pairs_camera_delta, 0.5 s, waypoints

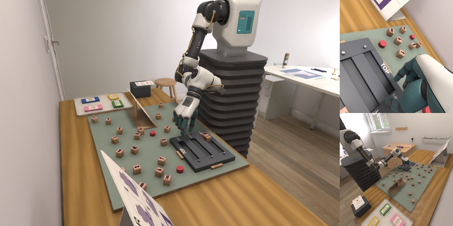R 69 74 877, -2 90 44, -61 34 -72, 20, tips 15 22 124, 15 72 125, 6 43 74, -10 40 65, -22 39 59. Base. Camera 534, 2 -90 -44

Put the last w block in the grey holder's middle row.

position x=-117 y=+11 z=-28 rotation rx=+0.8 ry=-33.1 rz=-16.4 grip=-1 thumb thumb_x=+1 thumb_y=+0 thumb_z=+0 index index_x=+0 index_y=+0 index_z=+0 middle middle_x=+0 middle_y=+0 middle_z=+1 ring ring_x=+0 ring_y=+0 ring_z=+1 little little_x=+0 little_y=+0 little_z=+0 | base forward=+0 left=+0 turn_left=+0.0
